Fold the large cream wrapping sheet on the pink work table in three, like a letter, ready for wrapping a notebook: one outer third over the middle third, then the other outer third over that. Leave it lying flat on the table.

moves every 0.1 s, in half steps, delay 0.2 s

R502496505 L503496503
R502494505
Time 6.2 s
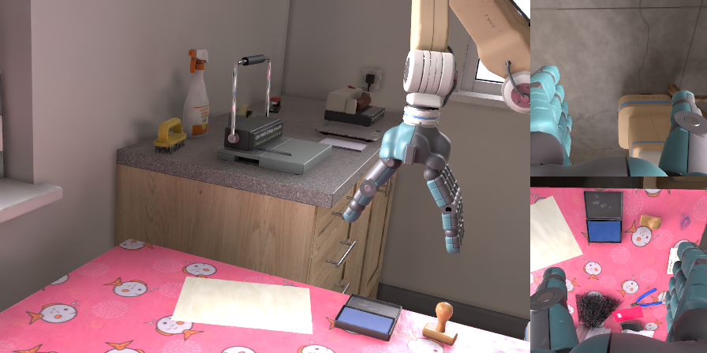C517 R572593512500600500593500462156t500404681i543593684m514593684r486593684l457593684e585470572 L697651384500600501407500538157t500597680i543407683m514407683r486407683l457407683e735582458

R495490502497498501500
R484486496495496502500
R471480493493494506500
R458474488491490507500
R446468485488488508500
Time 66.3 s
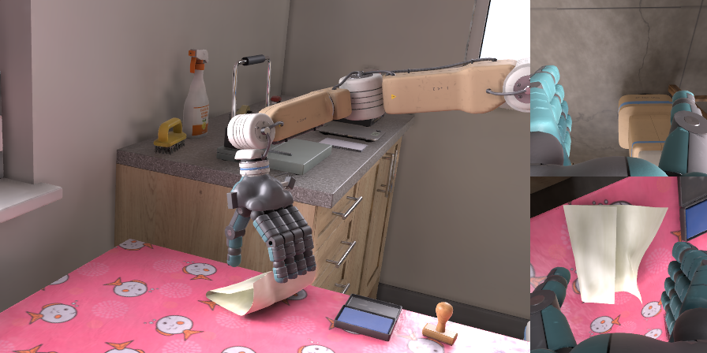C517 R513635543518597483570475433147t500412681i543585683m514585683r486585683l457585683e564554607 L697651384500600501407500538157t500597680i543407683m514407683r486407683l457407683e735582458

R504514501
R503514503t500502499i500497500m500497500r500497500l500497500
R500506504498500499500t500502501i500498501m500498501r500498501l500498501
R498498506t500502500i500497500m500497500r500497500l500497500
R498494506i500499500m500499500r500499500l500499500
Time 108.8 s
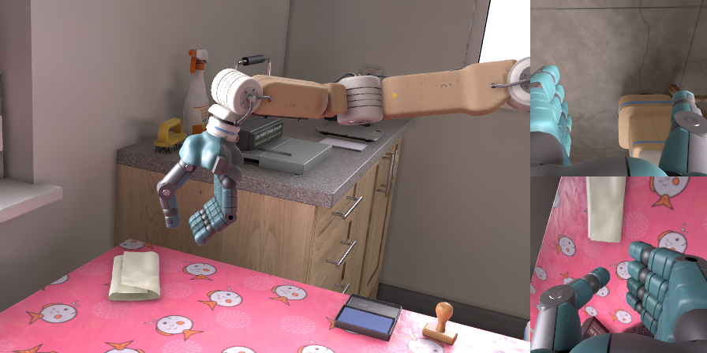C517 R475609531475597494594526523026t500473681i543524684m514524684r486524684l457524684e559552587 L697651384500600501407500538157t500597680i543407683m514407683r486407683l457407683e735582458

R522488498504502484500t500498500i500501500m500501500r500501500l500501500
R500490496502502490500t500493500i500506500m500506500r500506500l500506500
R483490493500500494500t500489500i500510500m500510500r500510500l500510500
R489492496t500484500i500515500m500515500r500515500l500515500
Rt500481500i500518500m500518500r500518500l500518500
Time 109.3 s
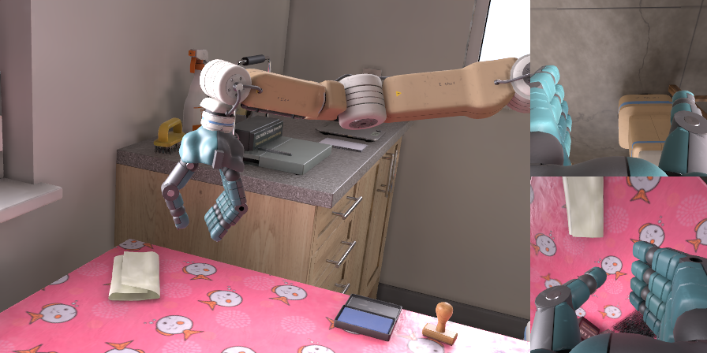C517 R479607530489599497597511522039t500467681i543531684m514531684r486531684l457531684e558550575 L697651384500600501407500538157t500597680i543407683m514407683r486407683l457407683e735582458

Rt500480500i500518500m500518500r500518500l500518500
Rt500480500i500518500m500518500r500518500l500518500
hold
Rt500490499
hold
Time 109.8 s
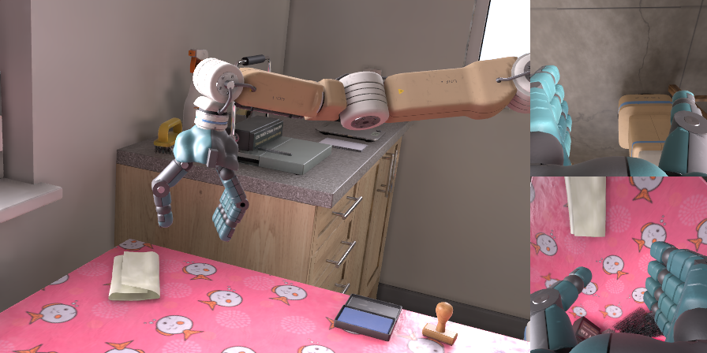C517 R477606529490599497597510522088t500443681i543557684m514557684r486557684l457557684e558549570 L697651384500600501407500538157t500597680i543407683m514407683r486407683l457407683e735582458

R507498503
hold
hold
hold
R499496508505490504500t500497500i500503500m500503500r500503500l500503500
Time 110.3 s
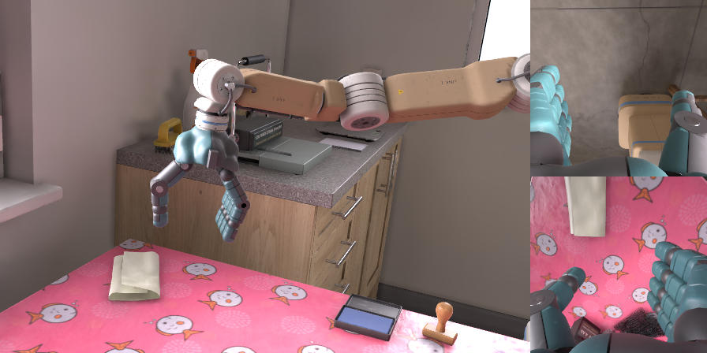C517 R477607529490599497597510522100t500436680i543561684m514561684r486561684l457561684e558549570 L697651384500600501407500538157t500597680i543407683m514407683r486407683l457407683e735582458

R490498513510476508500
R479504522516454513500t500495500i500505500m500505500r500505500l500505500
R467512530523436518500t500497500i500503500m500503500r500503500l500503500
R459518533527426519500t500494500i500506500m500506500r500506500l500506500
R456524536528424522500t500496500i500503500m500503500r500503500l500503500
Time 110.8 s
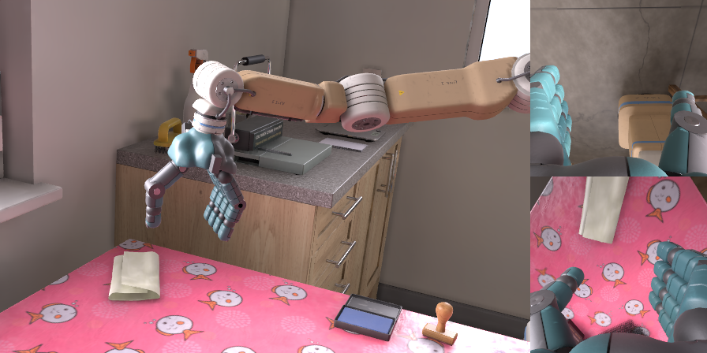C517 R472608532483598503587513547106t500433680i543565684m514565684r486565684l457565684e558550569 L697651384500600501407500538157t500597680i543407683m514407683r486407683l457407683e735582458

R455530538530422522500t500495500i500505500m500505500r500505500l500505500
R457532539528422522500
R455534538528420522500
R454538540527420524500
R457540539527424524500
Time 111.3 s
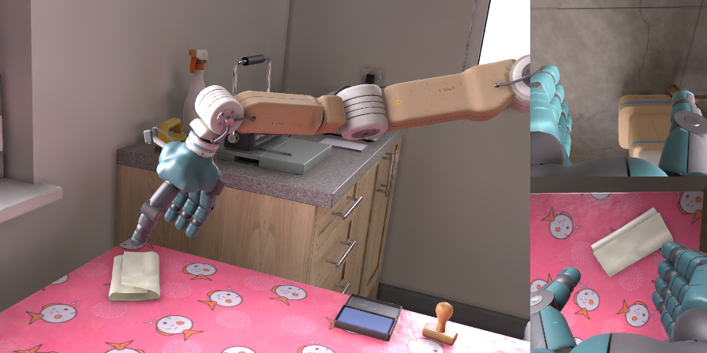C517 R459617542460591508529504596117t500428681i543570684m514570684r486570684l457570684e559555574 L697651384500600501407500538157t500597680i543407683m514407683r486407683l457407683e735582458

R460538536524432520500
R470526527518448515500
R484518519511466511500
R496526509506484507500
R504538506
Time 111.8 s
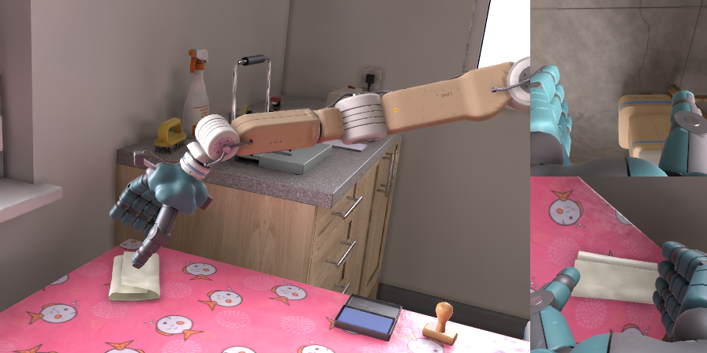C517 R446628550444582496467482593118t500427681i543571684m514571684r486571684l457571684e561561583 L697651384500600501407500538157t500597680i543407683m514407683r486407683l457407683e735582458

R506542500
R507536503
R508530501
R507524503
R508518501
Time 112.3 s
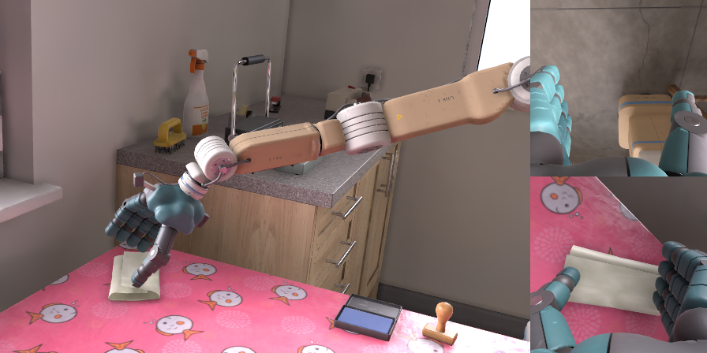C517 R446638550443582496466481592118t500427681i543571684m514571684r486571684l457571684e562565578 L697651384500600501407500538157t500597680i543407683m514407683r486407683l457407683e735582458

R510512502
R512504503
hold
Rt500499500
hold
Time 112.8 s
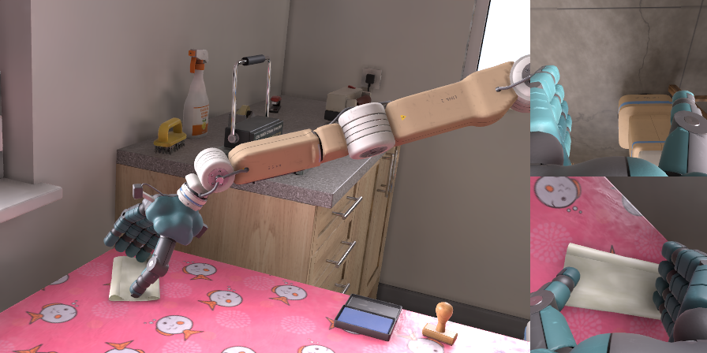C517 R446643550443582495466481592118t500427681i543571684m514571684r486571684l457571684e562564569 L697651384500600501407500538157t500597680i543407683m514407683r486407683l457407683e735582458

Rt500498500
R511490504
R511484504
R509476504
R509472504t500502500
R509468504t500505501i500499500m500499500r500499500l500499500
R512464503t500508501i500498500m500498500r500498500l500498500
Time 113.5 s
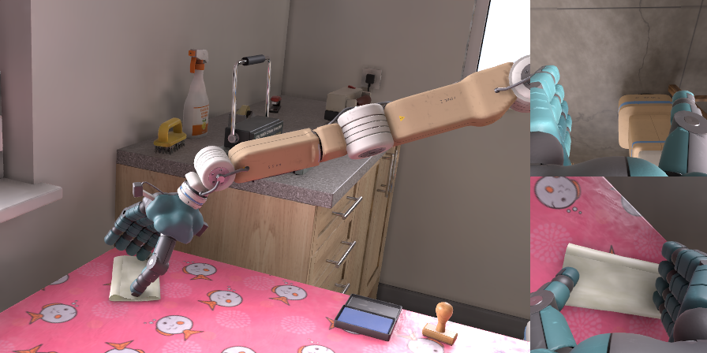C517 R446641550443582496466481592119t500426681i543571684m514571684r486571684l457571684e562565574 L697651384500600501407500538157t500597680i543407683m514407683r486407683l457407683e735582458

R512452503t500499500i500500499m500500499r500500499l500500499
R515442506t500497499
R523428507i500501500m500501500r500501500l500501500
R533418509
R541412510
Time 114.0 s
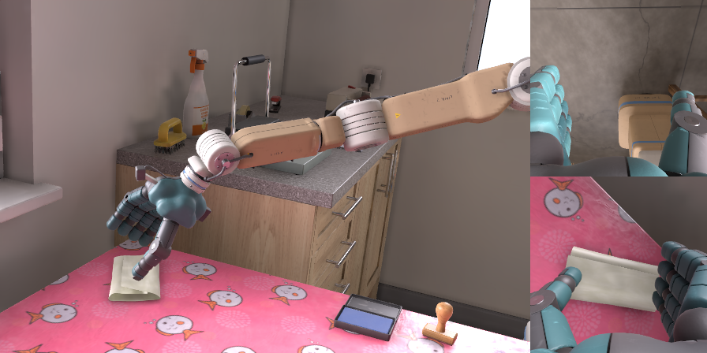C517 R447632550442582497466480592116t500429681i543570683m514570683r486570683l457570683e562563584 L697651384500600501407500538157t500597680i543407683m514407683r486407683l457407683e735582458

R546412509498500499500
R546420509
R539434509
R525458508
hold
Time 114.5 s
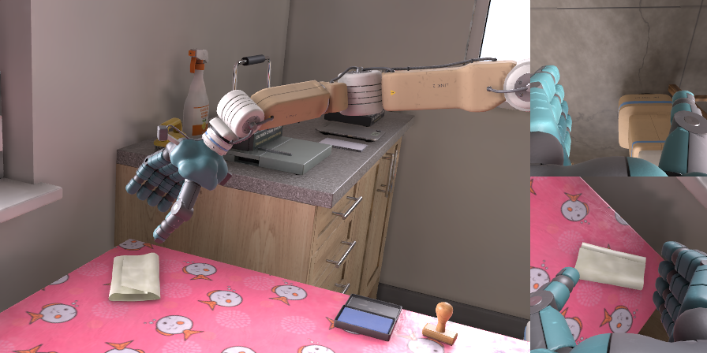C517 R457612552442581497467480592119t500426680i543571684m514571684r486571684l457571684e562547604 L697651384500600501407500538157t500597680i543407683m514407683r486407683l457407683e735581458

hold
hold
hold
hold
R507492505
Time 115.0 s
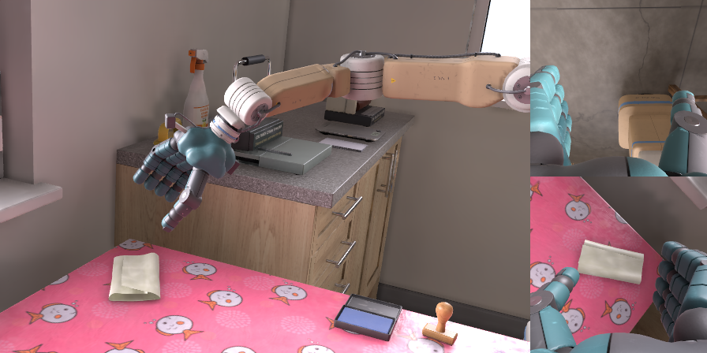C517 R460607552443582496467481592119t500426680i543571684m514571684r486571684l457571684e562540607 L697651384500600501407500538157t500597680i543407683m514407683r486407683l457407683e735582458

R504492506
R504492506
hold
hold
hold
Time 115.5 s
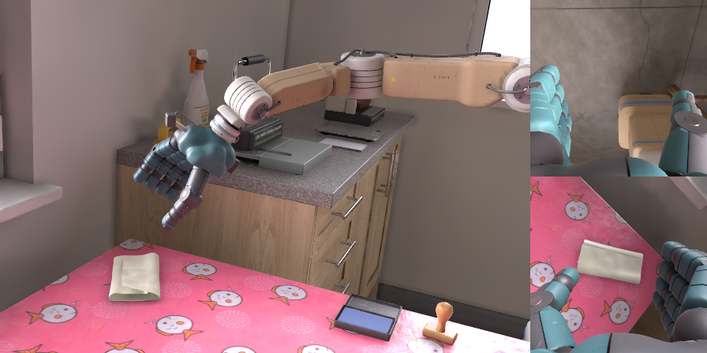C517 R460607553443582496466481592119t500426680i543571684m514571684r486571684l457571684e562540608 L697651384500600501407500538157t500597680i543407683m514407683r486407683l457407683e735582458

hold
hold
hold
hold
hold
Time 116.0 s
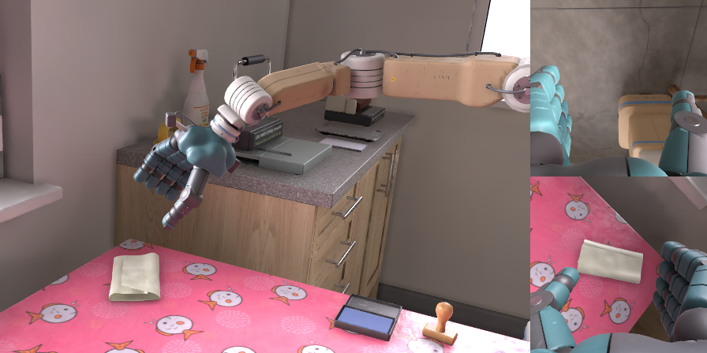C517 R460607553443582496466481592119t500426680i543571684m514571684r486571684l457571684e562539608 L697651384500600501407500538157t500597680i543407683m514407683r486407683l457407683e735582458

hold
hold
hold
hold
hold
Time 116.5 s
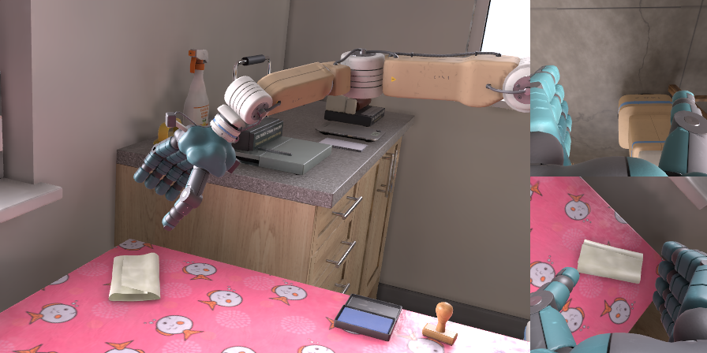C517 R460607553443582496466481592119t500426680i543571684m514571684r486571684l457571684e562539608 L697651384500600501407500538157t500597680i543407683m514407683r486407683l457407683e735582458

done
